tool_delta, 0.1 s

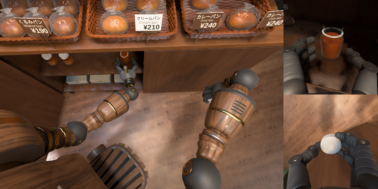R 343 703 190, 0 100 0, -95 0 31, 42, tips 0 -30 144, 23 19 146, 0 30 146, -23 19 146. L -101 829 461, -20 20 96, 98 0 20, 70, tips 0 45 144, 23 -43 147, 0 -43 147, -23 -43 146. Camera 1254, 0 96 29, 100 0 0

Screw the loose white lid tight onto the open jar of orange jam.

R500500500500500500485t500531487i500481493m500480495r500483493 L501500520500500500493t500493500i500503500m500503500r500504500
